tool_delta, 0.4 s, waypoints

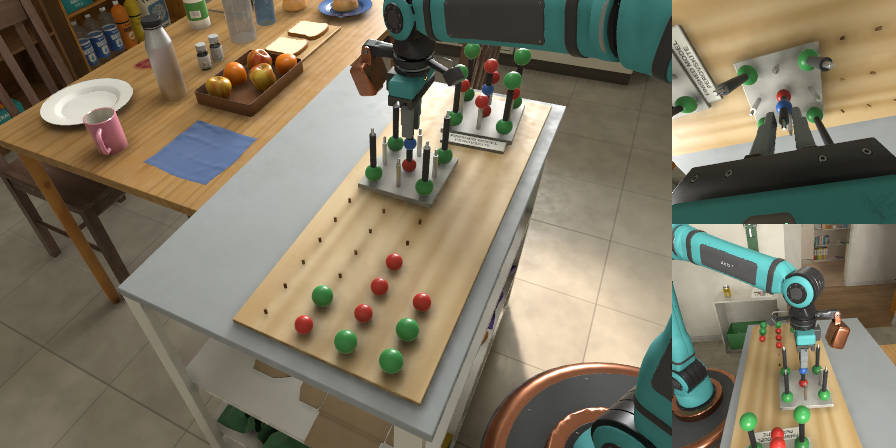R 105 559 838, 0 100 0, -48 0 -88, 23. Camera 689, -5 69 72, 100 7 0

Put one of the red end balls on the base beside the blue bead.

R502506457
